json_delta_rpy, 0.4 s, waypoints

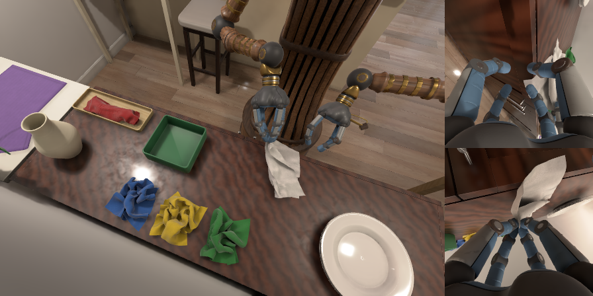R 600 -80 86, 71 31 -64, 41 56 72, 1, tips 0 -11 181, 13 3 182, -1 9 182, -11 -1 181. L 511 109 4, 74 -20 -64, 62 56 55, 54, tips 0 37 178, 37 0 179, 0 -37 179, -36 0 179. Base. Camera 1036 -112 745, -44 -15 -88, -35 93 2

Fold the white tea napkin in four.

{"right": {"position": {"x": -1.3, "y": -7.7, "z": -5.1}, "rotation": {"roll": 4.6, "pitch": 2.2, "yaw": -4.2}, "thumb": {"thumb_x": 0.0, "thumb_y": 8.3, "thumb_z": -4.2}, "index": {"index_x": -12.3, "index_y": -2.9, "index_z": -6.2}, "middle": {"middle_x": 0.4, "middle_y": -10.5, "middle_z": -5.3}, "ring": {"ring_x": 11.3, "ring_y": 1.0, "ring_z": -6.2}}, "left": {"position": {"x": 5.8, "y": -14.2, "z": -1.6}, "rotation": {"roll": 0.0, "pitch": -0.4, "yaw": 1.9}, "grip": 0.30, "thumb": {"thumb_x": 0.0, "thumb_y": 3.1, "thumb_z": 0.0}, "index": {"index_x": 3.0, "index_y": 0.0, "index_z": 0.0}, "middle": {"middle_x": 0.0, "middle_y": -3.0, "middle_z": 0.0}, "ring": {"ring_x": -3.0, "ring_y": 0.0, "ring_z": 0.0}}}
